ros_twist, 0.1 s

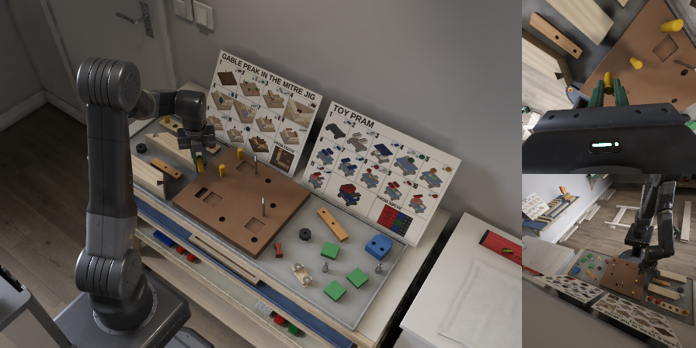R 522 141 140, 0 0 -100, 70 -72 0, 17. Base. Camera -173 -611 1226, 53 39 -75, 59 -80 0

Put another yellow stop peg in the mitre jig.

twist: {linear: {x: -0.120, y: -0.211, z: -0.012}, angular: {x: 0.00, y: 0.00, z: 0.00}}
gripper: {position: 0.000}
cmd_vel: {linear: {x: 0.000, y: 0.000}, angular: {z: 0.00}}
